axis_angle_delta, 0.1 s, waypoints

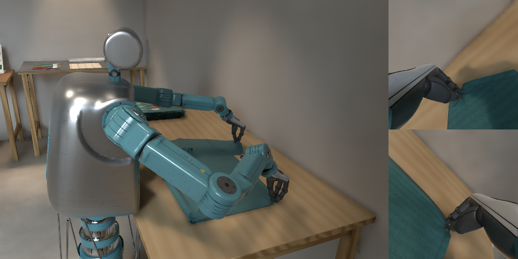R 606 -250 17, 0 0 -100, 100 0 0, 0, tips 15 38 125, 22 50 125, 5 48 125. L 731 256 25, 0 0 -100, -100 0 0, 0, tips 15 -40 125, 22 -51 126, 4 -49 125. Base. Camera -55 -1044 649, 36 86 -36, 93 -38 3

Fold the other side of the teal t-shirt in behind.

right position: -0.6 0.0 1.7; rotation: -0.46 -0.89 -0.07 0.1; thumb: 0.5 4.1 -2.2; index: -0.5 -2.7 -1.4; middle: 0.0 -1.1 -0.6
left position: -2.5 0.0 5.3; rotation: -0.60 -0.79 0.10 0.1; thumb: 0.5 -4.0 -2.2; index: -0.4 2.6 -1.4; middle: 0.0 1.2 -0.7
base: 0.0 0.0 0.0
